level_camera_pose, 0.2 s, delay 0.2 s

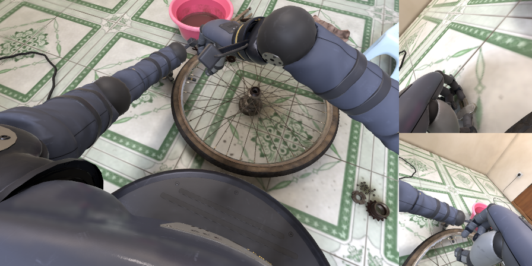R 14 359 366, -22 96 16, -43 -24 87, 9, tips 15 29 125, 15 64 125, 6 44 74, -10 40 66, -21 39 60. L -147 706 643, 0 100 0, 76 0 -65, 13, tips 17 -27 106, 18 -66 107, 6 -44 69, -10 -40 61, -21 -39 56. Camera 701, 0 88 47, 100 0 0
R503590341478596516457476587009t500500500i500500500m500500500r500500500l500500500 L463676411500600500576500435013t500500500i500500500m500500500r500500500l500500500

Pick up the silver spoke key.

Ri500501500 L463675411500600500576500435000t500498499i500505499m500500496r500499497l500499497
